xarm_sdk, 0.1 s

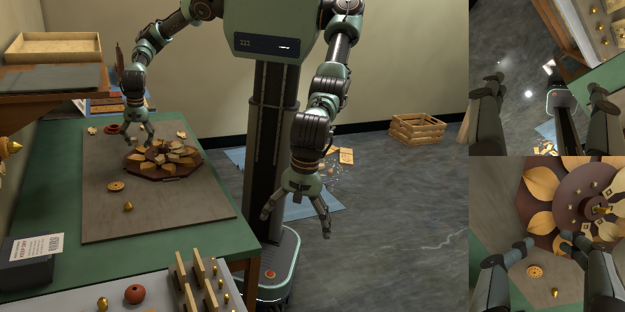R 313 -406 113, 0 -1 -100, -37 93 -1, 40, tips 0 -29 145, 12 28 147, -12 28 147. L 656 237 190, 0 0 -100, 0 -100 0, 126, tips 0 75 145, 12 -74 147, -12 -74 147. Base. Camera 1360 302 720, -84 -27 -47, -33 94 5
right.set_servo_cartesian([312.7, -406.0, 113.1, -179.7, -0.3, -158.4])
right.set_gripper_position(271)
right.move_thumb(0.0, -29.2, 145.5)
right.move_index(11.5, 28.1, 146.7)
right.move_middle(-11.5, 28.2, 147.0)
left.set_servo_cartesian([656.4, 236.8, 190.2, -179.9, 0.2, 0.0])
left.set_gripper_position(850)
left.move_thumb(0.0, 75.1, 145.4)
left.move_index(11.5, -74.1, 146.5)
left.move_middle(-11.5, -74.1, 146.5)
base.move(0.0, 0.0, 0.0)

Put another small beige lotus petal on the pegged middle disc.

right.set_servo_cartesian([312.4, -405.6, 113.5, -179.7, -0.2, -158.4])
right.move_thumb(0.0, -28.8, 145.4)
right.move_index(11.5, 27.9, 146.7)
right.move_middle(-11.5, 28.1, 147.0)
left.set_servo_cartesian([656.0, 237.2, 190.6, -179.9, 0.2, 0.0])
base.move(-49.4, -22.8, -0.1)
